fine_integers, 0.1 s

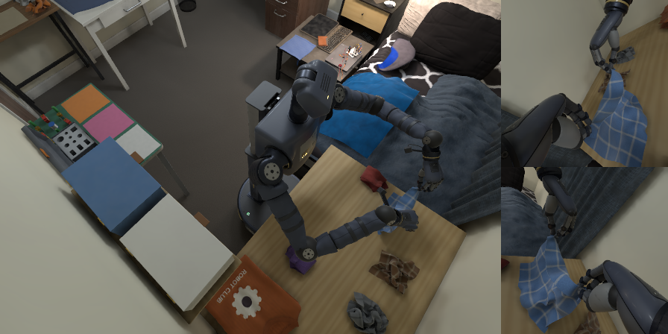R 599 37 181, 16 15 -98, 73 65 22, 0, tips 20 50 121, 25 61 126, 5 50 122, -13 52 122, -28 53 109. L 600 230 181, 15 -15 -98, -69 70 -21, 0, tips 16 -42 122, 22 -56 126, 4 -55 125, -13 -50 122, -27 -52 109. Base. Camera 301 -566 1310, -29 33 -90, 79 62 -3
59888,3676,18097,12390,27705,3089,0,1996,5022,12051,2549,6085,12641,454,5030,12207,-1268,5165,12164,-2769,5344,10927,60006,23012,18103,-11557,28166,-3042,0,1571,-4227,12241,2187,-5625,12555,354,-5547,12477,-1255,-5004,12177,-2735,-5220,10944,0,0,0

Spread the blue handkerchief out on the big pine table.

61298,3629,16752,12422,27774,2924,0,1909,7075,10780,1979,3881,11711,439,4976,12120,-1269,5159,12165,-2762,5340,10928,61556,23040,16772,-11656,28079,-2924,36,1933,-6861,10831,1967,-3807,11727,434,-4678,12062,-1255,-4998,12177,-2727,-5216,10945,2,0,-2
